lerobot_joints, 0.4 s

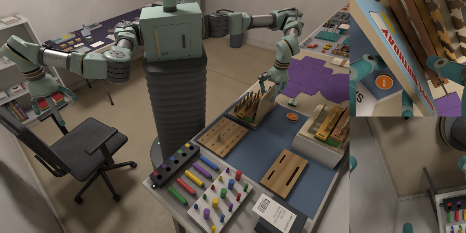R joints 94 -8 72 99 31 139 -55, 429 -454 308, 0 0 -100, 0 100 0, 142, tips 0 -82 147, 71 41 147, -71 41 147. L joints 106 104 -112 133 -128 105 -138, 241 457 143, -2 -4 -100, -70 -71 4, 59, tips 0 38 146, 32 -19 146, -33 -19 147. Torso joints 400. Base. Camera 1022 15 781, -73 -4 -68, 3 100 -9
{"right_j1.pos": 93.5, "right_j2.pos": -8.3, "right_j3.pos": 71.6, "right_j4.pos": 98.7, "right_j5.pos": 30.6, "right_j6.pos": 138.5, "right_j7.pos": -54.8, "right_grip.pos": 100, "right_thumb_x.pos": 0.0, "right_thumb_y.pos": -81.8, "right_thumb_z.pos": 146.7, "right_index_x.pos": 70.7, "right_index_y.pos": 40.8, "right_index_z.pos": 146.7, "right_middle_x.pos": -70.7, "right_middle_y.pos": 40.8, "right_middle_z.pos": 146.7, "left_j1.pos": 105.7, "left_j2.pos": 103.7, "left_j3.pos": -112.2, "left_j4.pos": 132.7, "left_j5.pos": -128.1, "left_j6.pos": 105.2, "left_j7.pos": -138.1, "left_grip.pos": 42, "left_thumb_x.pos": 0.0, "left_thumb_y.pos": 37.8, "left_thumb_z.pos": 146.3, "left_index_x.pos": 32.4, "left_index_y.pos": -18.7, "left_index_z.pos": 146.5, "left_middle_x.pos": -32.6, "left_middle_y.pos": -19.3, "left_middle_z.pos": 146.6, "t1.pos": 399.5, "forward.pos": 0.0, "left.pos": 0.0, "turn_left.pos": 0.0}

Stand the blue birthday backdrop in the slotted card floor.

{"right_j1.pos": 93.5, "right_j2.pos": -8.3, "right_j3.pos": 71.6, "right_j4.pos": 98.7, "right_j5.pos": 30.6, "right_j6.pos": 138.5, "right_j7.pos": -54.8, "right_grip.pos": 100, "right_thumb_x.pos": 0.0, "right_thumb_y.pos": -81.8, "right_thumb_z.pos": 146.7, "right_index_x.pos": 70.7, "right_index_y.pos": 40.8, "right_index_z.pos": 146.8, "right_middle_x.pos": -70.7, "right_middle_y.pos": 40.8, "right_middle_z.pos": 146.8, "left_j1.pos": 105.9, "left_j2.pos": 103.6, "left_j3.pos": -102.3, "left_j4.pos": 133.2, "left_j5.pos": -126.5, "left_j6.pos": 115.6, "left_j7.pos": -142.9, "left_grip.pos": 42, "left_thumb_x.pos": 0.0, "left_thumb_y.pos": 37.6, "left_thumb_z.pos": 146.3, "left_index_x.pos": 33.0, "left_index_y.pos": -18.8, "left_index_z.pos": 146.0, "left_middle_x.pos": -32.7, "left_middle_y.pos": -19.2, "left_middle_z.pos": 146.5, "t1.pos": 399.5, "forward.pos": -0.1, "left.pos": -0.1, "turn_left.pos": 0.0}
